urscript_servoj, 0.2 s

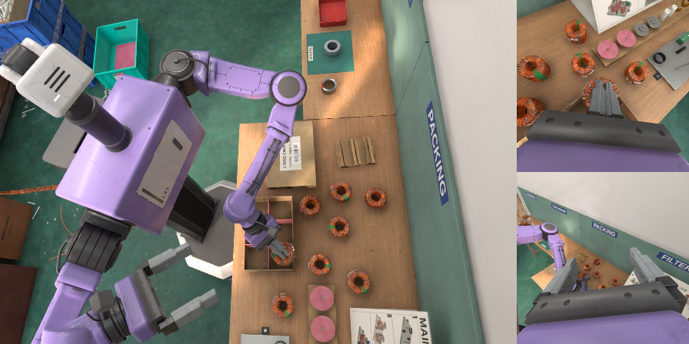R joints 146 97 83 133 111 65 -39, 377 -207 581, 58 76 -29, 81 -51 29, 94. L joints 81 16 72 114 4 83 66, 443 -87 132, 62 -30 -72, -44 -90 0, 3. Torso joints 813. Base. Camera 582 -177 1165, -26 27 -92, 92 35 -16
servoj([2.5512, 1.6889, 1.4495, 2.3194, 1.9398, 1.1284, -0.6797]) # right
rq_move(0) # right
servoj([1.4122, 0.2743, 1.2637, 1.9898, 0.0730, 1.4475, 1.1489]) # left
rq_move(246) # left
set_torso([0.813])
set_base([0.000, 0.000, 0.0000])

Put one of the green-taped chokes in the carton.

servoj([2.5515, 1.6887, 1.4499, 2.3212, 1.9395, 1.1272, -0.6775]) # right
servoj([1.3823, 0.2421, 1.2431, 1.9772, 0.0292, 1.4631, 1.1742]) # left
rq_move(231) # left
set_base([0.000, 0.000, -0.0003])
